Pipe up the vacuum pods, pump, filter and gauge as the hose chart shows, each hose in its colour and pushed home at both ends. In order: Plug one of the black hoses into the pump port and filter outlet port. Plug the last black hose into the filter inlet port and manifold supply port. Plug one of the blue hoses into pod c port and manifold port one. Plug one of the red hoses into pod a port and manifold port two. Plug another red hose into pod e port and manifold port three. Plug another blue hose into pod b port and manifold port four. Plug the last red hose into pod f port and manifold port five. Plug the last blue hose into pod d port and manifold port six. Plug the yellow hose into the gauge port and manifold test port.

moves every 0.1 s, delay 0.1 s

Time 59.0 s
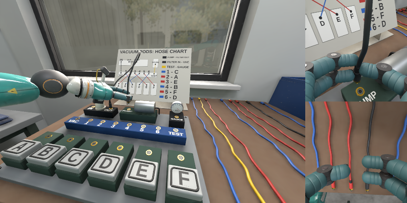C523 R619533285493600503598507483014t500484629i512515630m488515630e636447216 L476536352567536565569503428002t500512629i512495632m488491631e388509257 E500523

R508532495
R504534498
R501523499500500499500
hold
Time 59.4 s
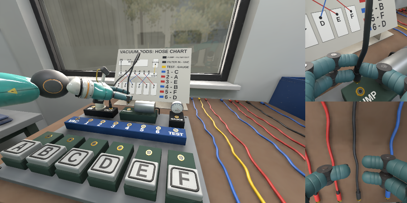C523 R624547282499600500598500480014t500484629i512515630m488515630e636449220 L476536352567536565569503428002t500512629i512495632m488491631e388509257 E500523

hold
hold
hold
hold
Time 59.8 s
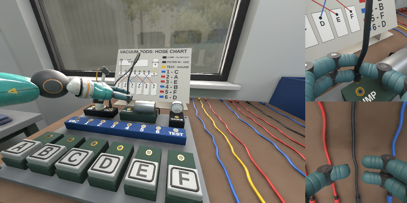C523 R624549282500600500598500480014t500484629i512515630m488515630e636450221 L476536352567536565569503428002t500512629i512495632m488491631e388509257 E500523

hold
R500499501
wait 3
L500501499
L501506496499501502500
